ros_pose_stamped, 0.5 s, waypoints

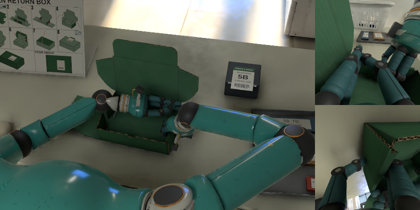R 509 -129 32, 34 31 -89, -7 95 30, 5, tips 0 -10 142, 12 12 146, -12 12 146. L 555 -116 99, 18 -97 -17, -98 -19 0, 0, tips 0 -17 141, 12 -20 157, -12 -18 157. Base. Camera -245 -333 1061, 63 21 -75, 25 -97 -6
right_pose: {position: {x: 0.5095, y: -0.1288, z: 0.0316}, orientation: {x: -0.008, y: 0.972, z: 0.156, w: 0.178}}
right_gripper: {position: 0.0050}
right_thumb: {thumb_x: 0.0000, thumb_y: -0.0101, thumb_z: 0.1423}
right_index: {index_x: 0.0115, index_y: 0.0120, index_z: 0.1458}
right_middle: {middle_x: -0.0115, middle_y: 0.0121, middle_z: 0.1459}
left_pose: {position: {x: 0.5549, y: -0.1161, z: 0.0992}, orientation: {x: 0.589, y: -0.490, z: 0.495, w: 0.409}}
left_gripper: {position: 0.0000}
left_thumb: {thumb_x: 0.0000, thumb_y: -0.0174, thumb_z: 0.1407}
left_index: {index_x: 0.0115, index_y: -0.0205, index_z: 0.1575}
left_middle: {middle_x: -0.0115, middle_y: -0.0185, middle_z: 0.1574}
base: {forward: 0.0000, left: 0.0000, turn_left: 0.000}

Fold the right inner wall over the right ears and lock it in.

right_pose: {position: {x: 0.5073, y: -0.1296, z: 0.0263}, orientation: {x: -0.008, y: 0.973, z: 0.155, w: 0.173}}
right_gripper: {position: 0.0000}
right_thumb: {thumb_x: 0.0000, thumb_y: -0.0064, thumb_z: 0.1417}
right_index: {index_x: 0.0115, index_y: 0.0053, index_z: 0.1436}
right_middle: {middle_x: -0.0115, middle_y: 0.0059, middle_z: 0.1437}
left_pose: {position: {x: 0.5548, y: -0.1145, z: 0.0863}, orientation: {x: 0.595, y: -0.490, z: 0.490, w: 0.408}}
left_gripper: {position: 0.0005}
left_thumb: {thumb_x: 0.0000, thumb_y: -0.0365, thumb_z: 0.1236}
left_index: {index_x: 0.0115, index_y: -0.0158, index_z: 0.1567}
left_middle: {middle_x: -0.0115, middle_y: -0.0074, middle_z: 0.1552}
